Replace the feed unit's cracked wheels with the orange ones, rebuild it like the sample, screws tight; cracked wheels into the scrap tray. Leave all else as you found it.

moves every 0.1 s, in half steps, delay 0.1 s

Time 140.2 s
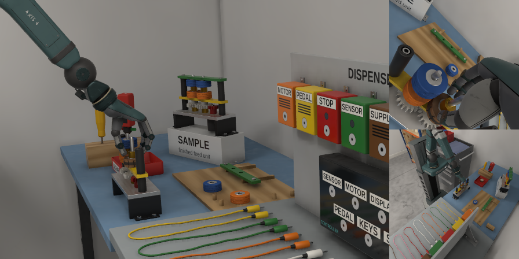C511 R453586632500600500594500535030t515525624i521570626m504570625e372468598

Rt500504500i500494500m500495500
Rt500503500i500495500m500495500
Rt500503500i500495500m500495500
Rt500503500i500494500m500495500
Rt500499500i500499500m500499500
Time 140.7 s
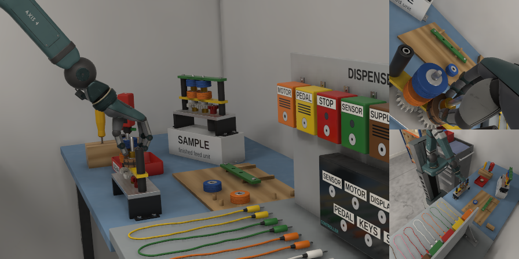C511 R453586632500600500594500535017t515530624i521562626m504562626e372468598

Rt501505499i500497499m500499499
Rt501510497i500494497m500498498
Rt501513496i499492497m501496498
Rt501510497i499494498m501497499
Rt500508498
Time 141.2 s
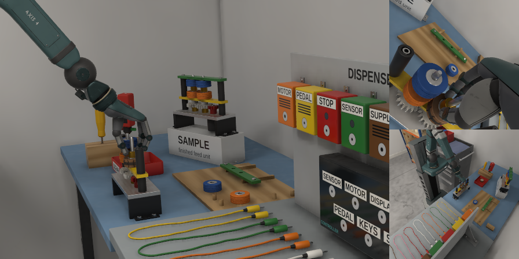C511 R453586632500600500594500535015t516531624i521560625m504561625e372468598

Rm500496499
hold
hold
R500482500
R500460500
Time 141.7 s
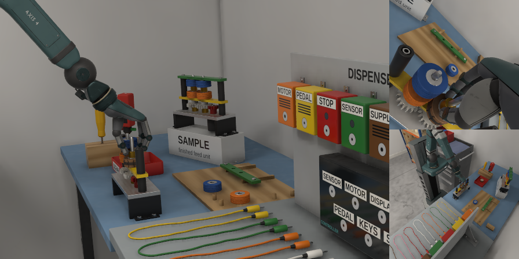C511 R453584632500600500594500535015t515531624i521561625m504561625e371468598

R500430500
R503414502
R519426515500498500500t500509497
R537456530500496500500t500511497i500493498m500496498
R561492549500494500500t501512497
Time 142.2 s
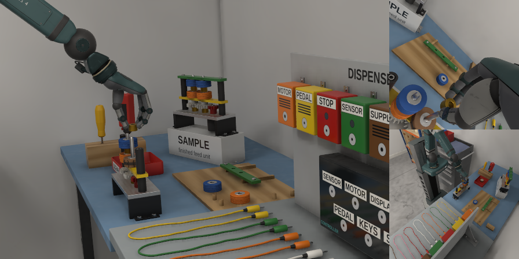C511 R457567635500600500593500536015t515531624i521560625m504561625e363466595

R578518560500494500500m500495498
R580542564500494500500t501510497m501496498
R575560561500494500500t501511497m501495498
R567572555501496498500
R561582549501496498500
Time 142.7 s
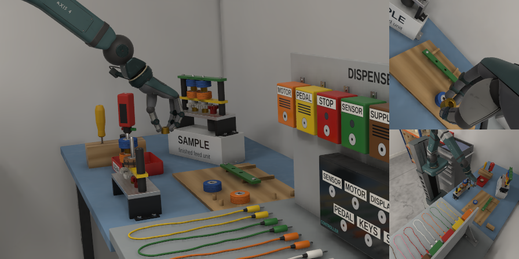C511 R478581652499600500591501541014t515531624i521560625m504561625e387474606

R558586547
R559588548501498498500
R559586548501498498500
R555586544501498498500
R540584534501498498500
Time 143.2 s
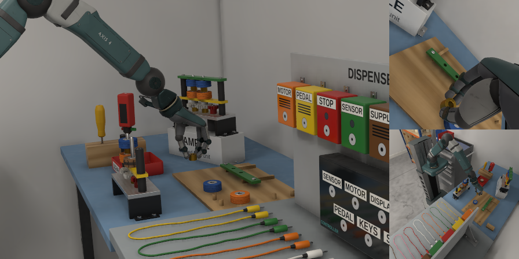C511 R493601663499600500590501543014t515531624i521560625m504561625e408492618

R523580520
R509560508
R503538502t500509498i499495499m500496499
R500518500t500503499i500498499m500499499
Rt500499500i500501500m500501500
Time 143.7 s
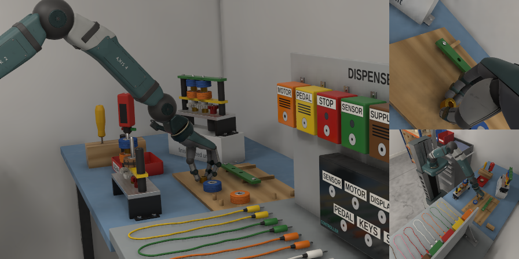C511 R496615666499600500590500544015t515531624i521561625m504561625e415502621

Rt500497500i500503500m500503500
Rt500495500i500505500m500505500
Rt500495500i500507500m500506500
Rt500497500i500505500
hold
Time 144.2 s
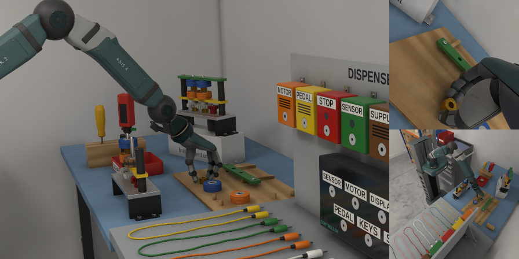C511 R496615666500600500590500544028t515525624i521568625m504568625e415502621

hold
hold
R500484500t500494500i500506500m500506500
R499464497t500484500i500516500m500516500
R488438489
R475420480
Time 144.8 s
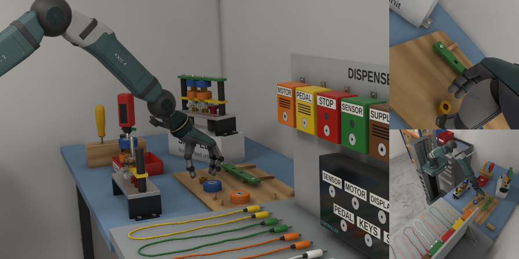C511 R495608665500600500590500544053t515513624i521581626m504581626e411497620

R461414469500502500500
R450418459
R445420456500502500500
R444420455499504502500
R444418455
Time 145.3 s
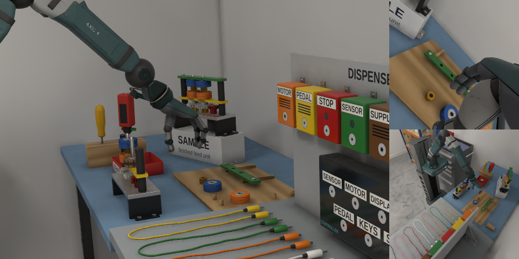C511 R482586655501600500591499542060t515509624i521584625m504584625e394479610

R444420455499504502500
R439428451
R432438447499504502500
R427458441499506502500
R425478437499508502500
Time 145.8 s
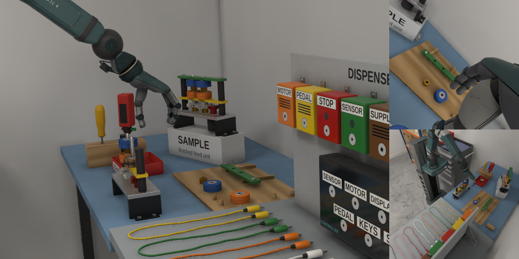C511 R464568641501600500592499538060t515509624i521584625m504585625e371468599

R433498445499506502500
R449518458499504502500
R472548474
R491572489
R499584497
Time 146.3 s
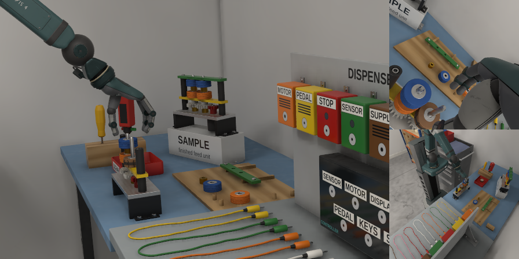C511 R453576632500600500594500535060t515509624i521584625m504585625e365466595

R500580500t500502500i500499500
R500560500t500507500i500497500m500498500
R500540500t500502500i500499500m500499500
R500520500t500507500i500496500m500497500
Rt500499500i500499500m500498500
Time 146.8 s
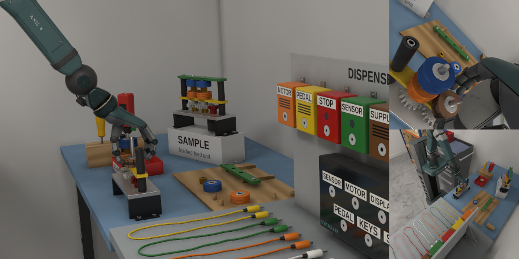C511 R453591632500600500594500535052t515515624i521581625m504582625e376469600

Rm500499500
Rt500505500i500494500m500494500
R501500498t500512500i500488500m500488500
Ri500488500m500488500
Rt500501500i500499500m500501500
Rt501508499i499497499m500501499
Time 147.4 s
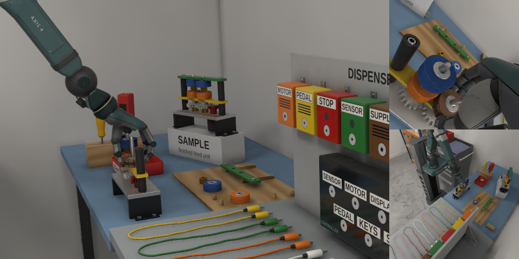C511 R453591632500600500594500535045t515516625i522576626m504576626e376469600

Rt501515497i499493498m500499498
Rt501516497i499491498m500497498
Rt501517497i500488498m500493499
hold
Rm500494499
hold
R500496500
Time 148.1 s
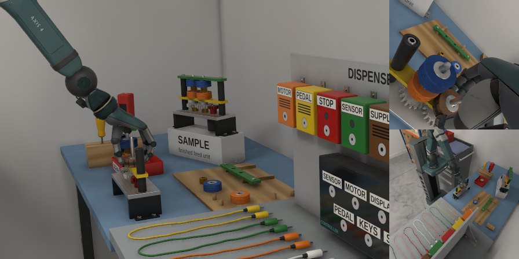C511 R453591632500600500594500535042t516518624i522575625m504575625e376469600

R500482500
R500462500
R500432500
R502408501
R499404509
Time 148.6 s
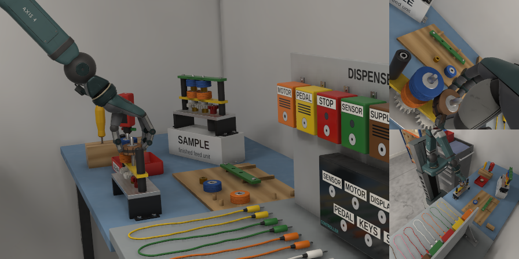C511 R453577632500600500594500535042t515518625i522575625m504575625e365466596

R499418523500496500500
R497452554500486500500
R495484586500480500500
R494502605500476500500
R491508613500476500500
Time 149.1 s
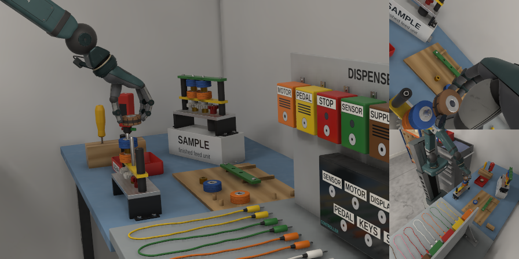C511 R452566651500600500587500549042t515518625i522575625m504575625e363466597

R489514616502476501500
R487522615502478501500
R488536610502480501500
R490550604501482498500
R490564597501484498500
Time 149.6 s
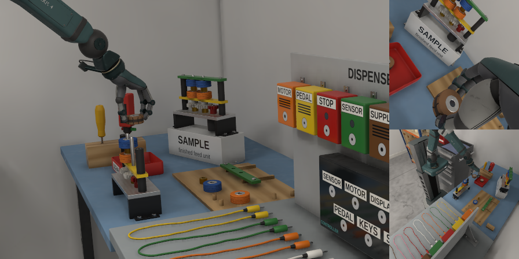C511 R451574677500600499577501564042t515518625i522575625m504575625e375471610

R490572590501486498500
R491576588503486499500
R491576588500488500500
R491574584500488500500
R492572576501490498500
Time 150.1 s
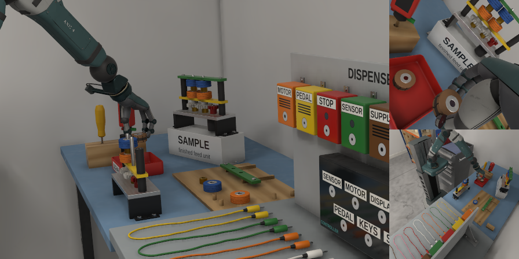C511 R449593700499600499568501573042t515518625i522575625m504575625e387482628

R492560550503494499500
R495546525
R497524508501498498500
R499510502
hold
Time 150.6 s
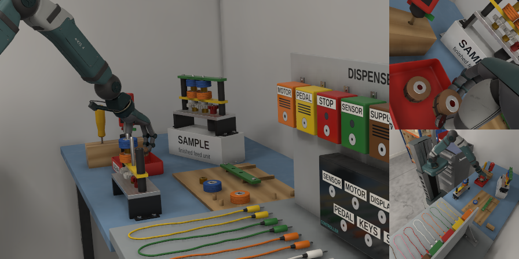C511 R449603707500600500566500575042t515518625i522575625m504575625e391489635

hold
R497512498
R493530496
R495546497
R498552499
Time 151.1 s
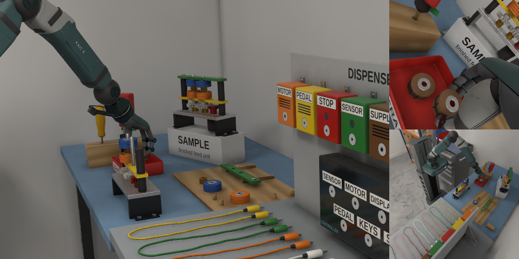C511 R448609706500600500566500575042t515518625i522575625m504575625e392492637

R500544500
R501530498t500513498i499492499m501496500
R499514497t500504500i500497500m500499500
Rt500499500i500501500m500501500
Rt500497500i500503500m500503500
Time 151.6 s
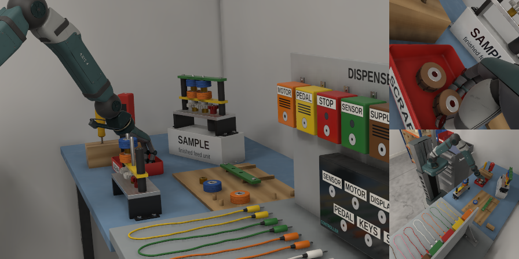C511 R448616706500600500566500575044t515517625i522576626m504576626e395495640

R500500500t500495500i500505500m500505500
Rt500495500i500505500m500505500
Rm500503500
Rt501499500
Ri499500500
Rt500501500
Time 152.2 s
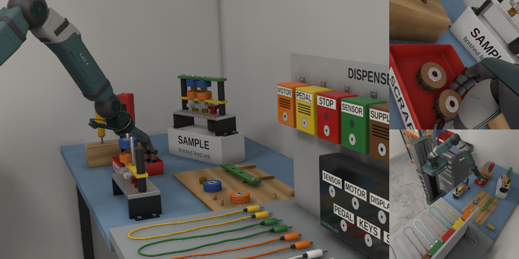C511 R448616706500600500566500575054t515512625i521581626m504582626e395495640

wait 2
R500482500t500497500i500503500m500503500
R501460498
R506438492500502500500
R515430481500506500500
R538446458500512500500
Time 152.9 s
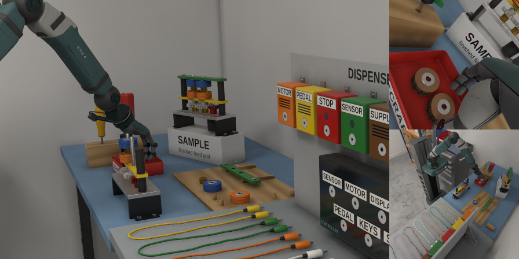C511 R449604704500600500567500574060t515510625i521584626m504584626e391489635

R558468433500516500500
R570482419499520502500
R575486415500522500500
R577488412500522500500
R575490411500522500500
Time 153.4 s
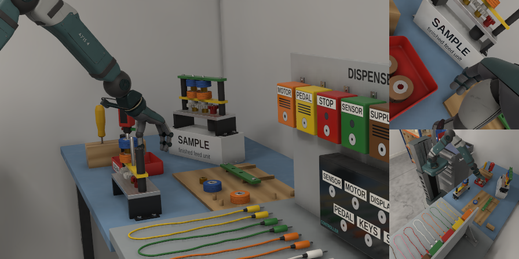C511 R466599684500600500580500561060t515510625i521584626m504584626e395485624

R575490411500520500500
R575492411498520499500
R578496410498520499500
R576500409500522500500
R575504411500522500500
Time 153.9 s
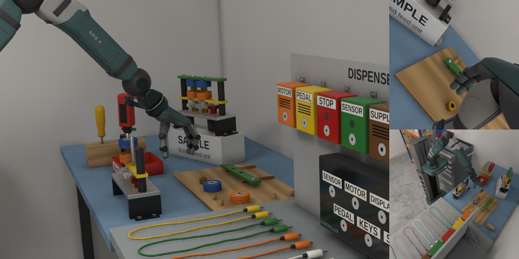C511 R484597663500600500589500546060t515510625i521584626m504584626e402486615

R575510411500520500500
R575514411498518499500
R575516411498518499500
R574516412500518500500
R571516413501518498500
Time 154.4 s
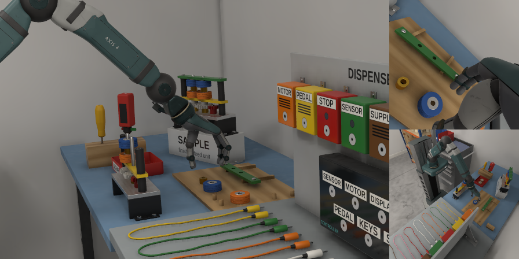C511 R503600640499600500596501529060t515510625i521584626m504584626e412493608

R569518416501516498500
R563520422500514500500
R544526445500510500500
R522528471
R508518488499502497500
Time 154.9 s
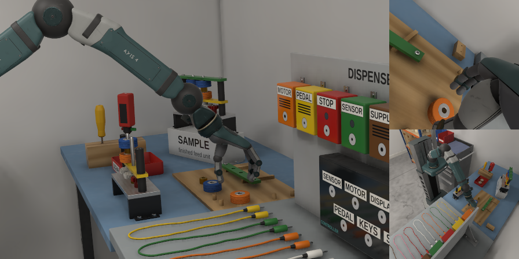C511 R518607622499600500599501516060t515510625i521584626m504584626e421502602

hold
R499502497
hold
R500502500
R500514500
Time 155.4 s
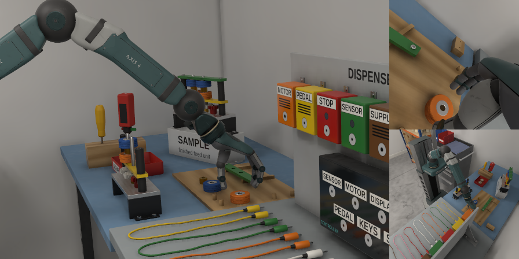C511 R519608621500600500599500516060t515510625i521584626m504584626e421502602

R498526499i500501500m500499500
R498532499t500504500i500498500m500498500
R500530500t500502500
R500520500t500505499i500497499m500498499
Rt500499500i500500499
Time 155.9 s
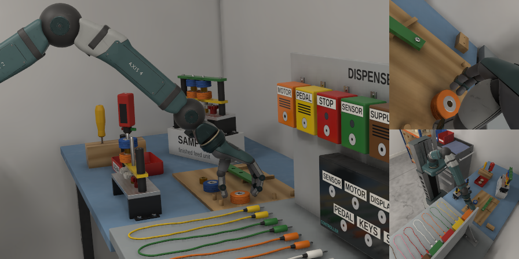C511 R519615621500600500599500516056t515512625i521583626m504583626e424506602

Rt500499500i500499500
Rt500505500i500494500m500494500
Rt500512500i500488501m500489501
Ri500488500m500489500
Rt500499500i500499500m500499500
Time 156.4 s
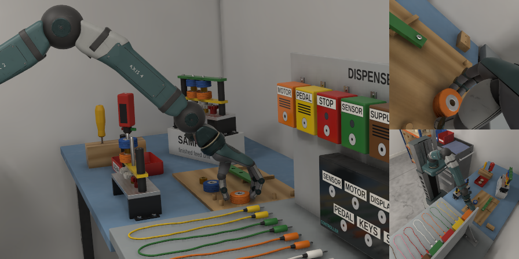C511 R519615621500600500599500516043t515517625i521576626m504575626e424506602

R500500500t501506499i500499499
Rt501514498i500495499m500500499
Rt501517497i500492499m500497499
Rt501514497i499491498
Rt501516497i499487498m500492498
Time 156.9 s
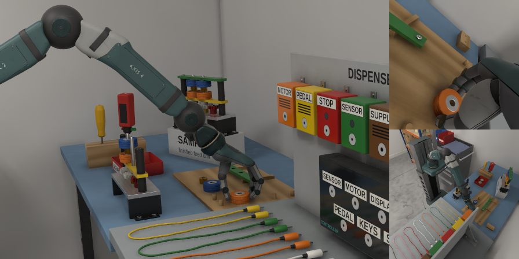C511 R519615621500600500599500516042t515519624i521576626m504576625e424506602

hold
hold
R500482500
R497462501
R479438503
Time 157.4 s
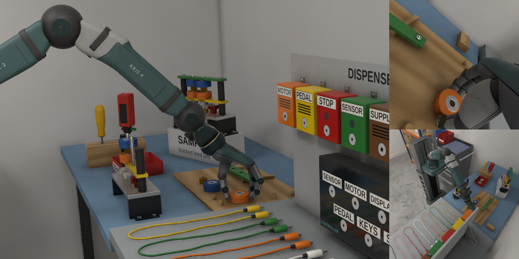C511 R518611621500600500599500516042t515518624i521575626m503575625e422504602

R458422505500498500500
R437418511499496502500
R423424513499494502500
R418428514
R416428513500494500500
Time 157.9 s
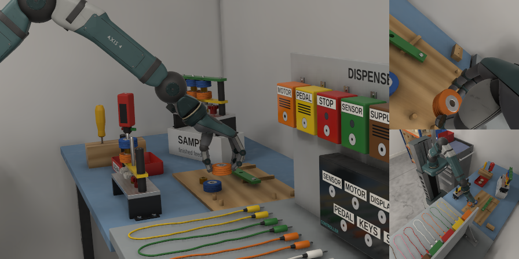C511 R502591624501600500598499519042t515518624i521575626m503575625e405485601

R416428513499494502500
R415428515501494503500
R416430513501494503500
R415432515499492502500
R407450516499492502500
